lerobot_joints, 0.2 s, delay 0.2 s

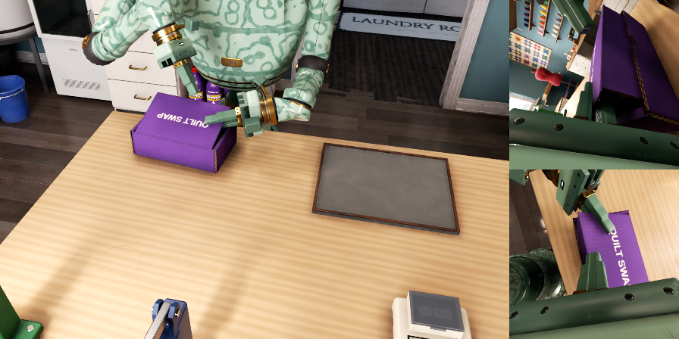R joints 33 26 -42 135 81 -116 21, 367 -42 1019, 31 49 -82, 95 -15 27, 0. L joints 3 -4 -3 107 96 -86 -121, 421 14 969, 32 -93 -16, -30 6 -95, 7. Torso joints 388. Base. Camera 1326 295 1588, -76 -15 -63, -20 98 1
{"right_j1.pos": 32.6, "right_j2.pos": 25.5, "right_j3.pos": -42.2, "right_j4.pos": 135.5, "right_j5.pos": 81.3, "right_j6.pos": -116.0, "right_j7.pos": 21.2, "right_grip.pos": 0, "left_j1.pos": 2.9, "left_j2.pos": -3.8, "left_j3.pos": -3.0, "left_j4.pos": 106.7, "left_j5.pos": 96.4, "left_j6.pos": -86.4, "left_j7.pos": -120.9, "left_grip.pos": 7, "t1.pos": 388.0, "forward.pos": 0.0, "left.pos": 0.0, "turn_left.pos": 0.0}

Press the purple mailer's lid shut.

{"right_j1.pos": 31.4, "right_j2.pos": 25.1, "right_j3.pos": -38.2, "right_j4.pos": 127.1, "right_j5.pos": 80.3, "right_j6.pos": -110.9, "right_j7.pos": 10.6, "right_grip.pos": 0, "left_j1.pos": 3.0, "left_j2.pos": -3.5, "left_j3.pos": -2.9, "left_j4.pos": 106.5, "left_j5.pos": 96.6, "left_j6.pos": -86.6, "left_j7.pos": -120.1, "left_grip.pos": 16, "t1.pos": 387.9, "forward.pos": 0.2, "left.pos": 0.0, "turn_left.pos": 0.0}
